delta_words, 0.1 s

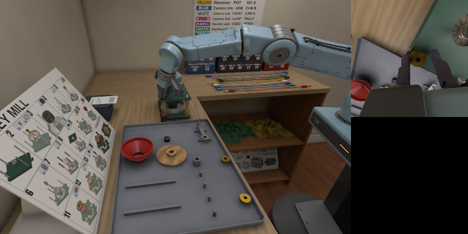R -56 330 743, -26 93 24, 67 -1 75, 36. Camera 451, 0 50 86, 100 0 0

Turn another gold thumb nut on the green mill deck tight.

R right 0 ccw 1
